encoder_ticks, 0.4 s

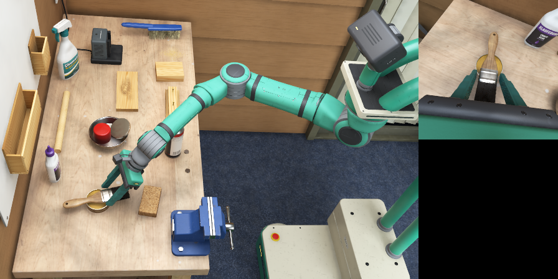R joints 35 86 -96 82 -113 57 39, 865 83 927, 51 14 -85, 27 -96 0, 62. Camera 764 946 2319, -15 -62 -77, -99 7 13
2443,3025,955,2984,763,2698,2491,62

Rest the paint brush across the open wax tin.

2448,3078,995,2998,816,2743,2479,90
